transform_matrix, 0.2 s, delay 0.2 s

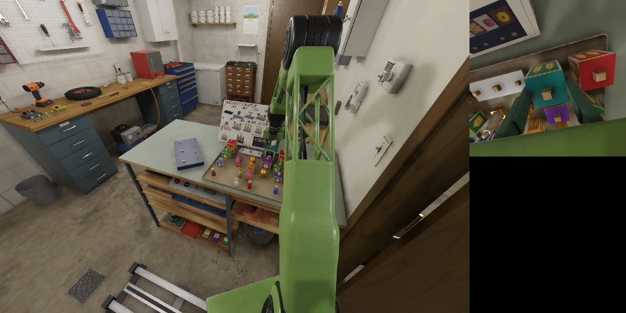R 802 -261 78, 0 0 -100, -59 -81 1, 57. Base. Head -14 38. Camera 24 173 691, 76 -20 -61, -25 -97 0
matrix: 0.808 -0.589 -0.003 0.802 -0.589 -0.808 -0.005 -0.261 0.000 0.006 -1.000 0.078; gripper: 0.057
base: 0.000 0.000 0.000
head: -0.250 0.660

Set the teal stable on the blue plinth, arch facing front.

matrix: 0.808 -0.589 -0.004 0.802 -0.589 -0.808 -0.005 -0.260 -0.001 0.006 -1.000 0.127; gripper: 0.048
head: -0.252 0.660
